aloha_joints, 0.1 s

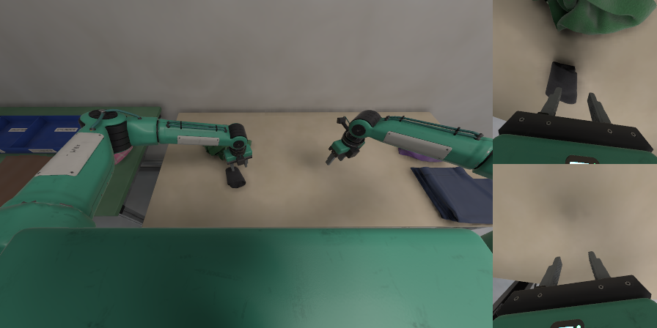R joints 74 66 -95 107 78 -73 22, 522 -383 960, 0 1 -100, 35 -94 -1, 54. L joints 74 21 -104 94 73 -72 96, 531 33 892, 0 -1 -100, 32 -95 1, 52. Torso joints 772. Base. Head 0 57. Camera 125 -2 1549, 54 0 -84, 0 -100 0
[1.288, 0.365, -1.811, 1.643, 1.267, -1.253, 1.683, 0.48, 1.295, 1.152, -1.658, 1.859, 1.359, -1.271, 0.387, 0.49, 0.772, 0.000, 0.000, 0.000, 0.001, 1.000]

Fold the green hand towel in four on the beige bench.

[1.318, 0.400, -1.807, 1.670, 1.293, -1.263, 1.612, 0.50, 1.296, 1.152, -1.658, 1.861, 1.359, -1.272, 0.388, 0.49, 0.771, 0.000, 0.000, 0.000, 0.003, 0.999]
